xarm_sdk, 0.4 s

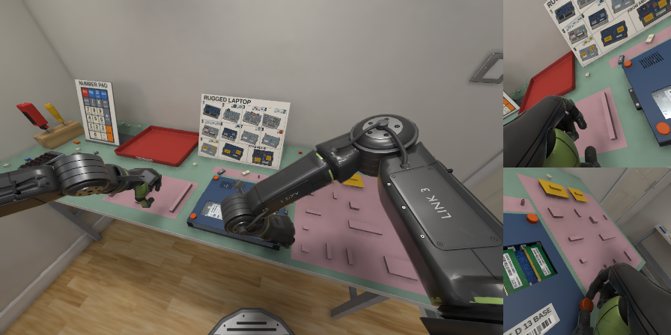R 338 -70 826, 0 -1 -100, 24 -97 1, 6, tips 18 31 107, 18 61 108, 7 44 67, -10 41 60, -21 40 54. L 430 300 906, -1 1 -100, -100 -1 1, 15, tips 17 -25 107, 18 -68 108, 6 -44 74, -10 -40 66, -21 -39 60. Base. Head 0 42. Camera 105 3 1322, 74 0 -67, 0 -100 0
right.set_servo_cartesian([337.8, -70.4, 826.0, 179.3, 0.2, 14.0])
right.set_gripper_position(56)
right.move_thumb(18.1, 31.0, 106.6)
right.move_index(18.4, 61.2, 108.0)
right.move_middle(6.6, 43.5, 67.2)
right.move_ring(-9.7, 41.1, 59.6)
right.move_little(-21.3, 40.3, 54.1)
left.set_servo_cartesian([429.8, 300.4, 905.9, 179.4, 0.3, -89.6])
left.set_gripper_position(137)
left.move_thumb(17.5, -25.2, 106.6)
left.move_index(17.6, -67.9, 108.0)
left.move_middle(6.5, -43.5, 74.5)
left.move_ring(-9.6, -40.5, 65.8)
left.move_little(-20.9, -39.4, 59.8)
base.move(0.0, 0.0, 0.0)
head.move(0.0, 42.1)

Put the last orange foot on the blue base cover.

right.set_servo_cartesian([338.0, -70.3, 821.1, 179.4, 0.2, 14.1])
right.set_gripper_position(27)
right.move_thumb(18.2, 33.0, 105.7)
right.move_index(18.9, 57.7, 106.6)
right.move_middle(6.5, 43.6, 67.1)
right.move_ring(-9.8, 41.2, 59.3)
right.move_little(-20.4, 40.3, 54.9)
left.set_servo_cartesian([430.0, 300.2, 905.9, 179.4, 0.3, -89.6])
left.set_gripper_position(139)
left.move_thumb(17.6, -25.8, 106.9)
left.move_index(17.6, -68.0, 108.0)
left.move_middle(6.5, -43.5, 74.6)
left.move_ring(-9.6, -40.2, 65.3)
left.move_little(-20.7, -39.4, 59.9)
